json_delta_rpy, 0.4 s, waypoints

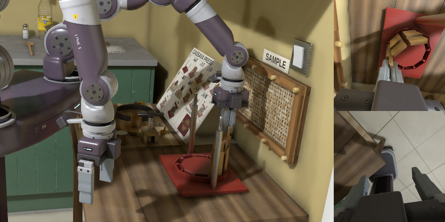R 312 -159 142, 0 0 -100, 0 -100 0, 94. L 530 292 153, 0 1 -100, -86 -50 0, 7. Base. Camera 653 -962 624, -23 92 -33, 96 26 7

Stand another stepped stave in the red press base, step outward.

{"right": {"position": {"x": 0.0, "y": -0.1, "z": -0.1}}, "left": {"position": {"x": -2.9, "y": 2.0, "z": -3.2}, "rotation": {"roll": 0.0, "pitch": 0.1, "yaw": 0.5}, "grip": 0.00}, "base": {"forward": 0.2, "left": -0.1, "turn_left": 0.0}}
